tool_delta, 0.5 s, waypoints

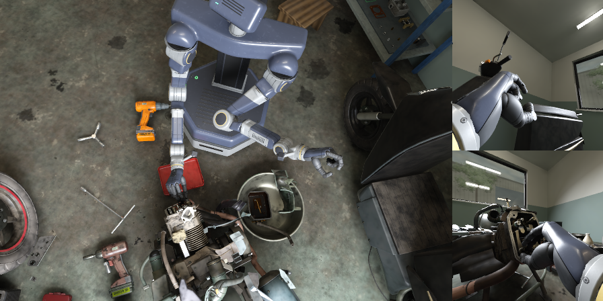R -41 1353 299, 39 42 -82, -42 -71 -57, 15, tips 15 32 124, 24 62 125, 6 62 125, -10 40 66, -21 39 60. L 511 964 315, 57 -4 -82, -40 86 -32, 12, tips 18 -28 106, 17 -66 108, 6 -43 74, -10 -40 66, -22 -39 60. Base. Camera 1641, 10 92 37, 99 -11 0

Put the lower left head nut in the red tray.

R501499500501500526492t500504500i500494500m500500500r500500500l499500499 L500500500500500500501t500500500i500500500m500499499r500500500l500500500 B500500500
